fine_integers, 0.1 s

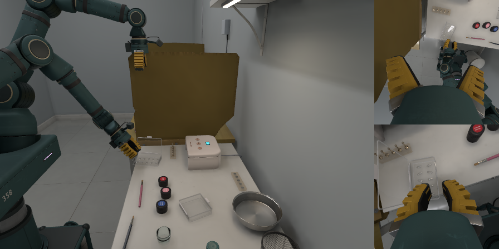R 473 221 68, 63 -13 -77, -19 -98 0, 25. L 516 330 417, 0 0 -100, 0 -100 0, 87. Camera 646 -634 534, 6 93 -37, 100 -7 0
47340,22109,6830,28744,-2784,10467,2451,51577,33043,41657,-31414,4,-4,8695

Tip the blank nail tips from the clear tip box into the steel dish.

47900,22132,3814,28753,-2785,10477,2233,51575,33045,41659,-31415,5,-2,8702
